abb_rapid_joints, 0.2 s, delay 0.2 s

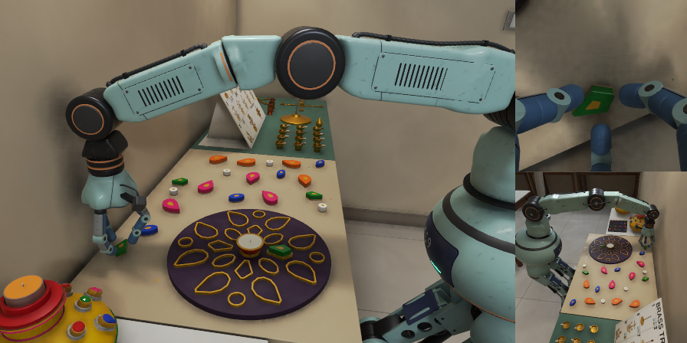R joints -7 68 34 -1 69 -21, 671 94 794, 0 1 -100, 88 48 0, 33, tips 0 -24 146, 21 12 147, -22 12 147. Torso joints 249. Base. Camera 350 611 1209, 10 -90 -43, -99 -12 3
MoveAbsJ [-7.4,68.4,34.0,-0.6,68.5,-21.0], vmax, fine, tool0;
g_MoveTo 33.1;
Set_thumb [0.0,-24.2,146.1];
Set_index [21.4,12.3,146.7];
Set_middle [-21.5,12.3,146.6];
Set_torso [249.1];
Set_base [0.0,0.0,0.0];

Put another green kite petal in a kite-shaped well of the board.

MoveAbsJ [-7.4,69.8,33.0,-0.6,68.1,-21.8], vmax, fine, tool0;
g_MoveTo 32.8;
Set_index [21.1,11.9,146.7];
Set_middle [-21.2,11.9,146.6];
Set_base [0.1,-0.1,0.0];
